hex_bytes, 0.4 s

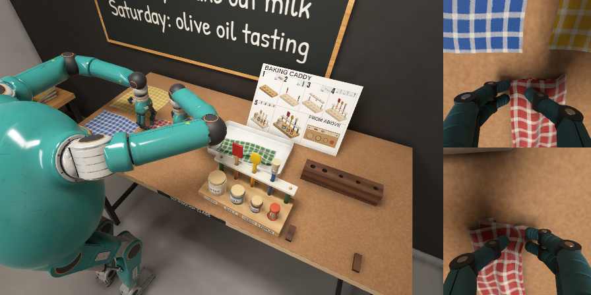R -170 798 849, -1 100 0, -47 -1 -88, 23, tips 0 -21 146, 12 19 147, -12 19 146. L -345 799 939, -1 100 0, 47 1 88, 20, tips 0 19 146, 12 -18 147, -12 -18 147. Base. Camera 828, 0 71 70, 100 0 0

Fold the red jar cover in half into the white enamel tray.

8057E76F5800800800D5180081A8008007E57FF8007E78007FB80F6EF800800800D978007ED8008008117FF8008157FE800800800
